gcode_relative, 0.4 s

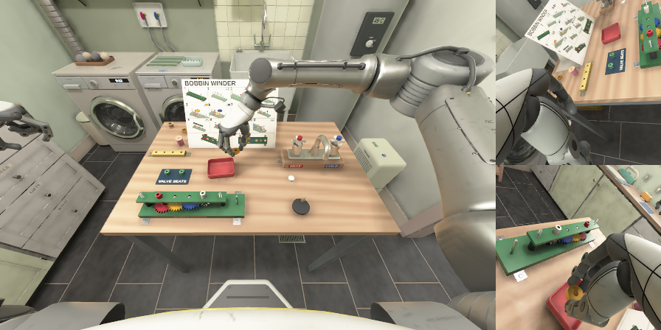R 543 43 131, 0 0 -100, -47 88 0, 18, tips 15 32 134, 26 66 136, 6 67 135, -11 47 60. L 487 605 202, 0 0 -100, -58 82 0, 28, tips 15 -20 122, 17 -81 123, 7 -47 80, -11 -44 71. Base. Head 0 48. Camera 134 3 511, 67 0 -75, 0 -100 0

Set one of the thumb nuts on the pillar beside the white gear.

T1 G91 G1 X-88.2 Y25.7 Z-5.5 A0.2 B-0.1 C1.2 S3.5
T2 G91 G1 X-0.3 Y-0.2 Z0.2 A0.0 B0.0 C0.0 S28.0
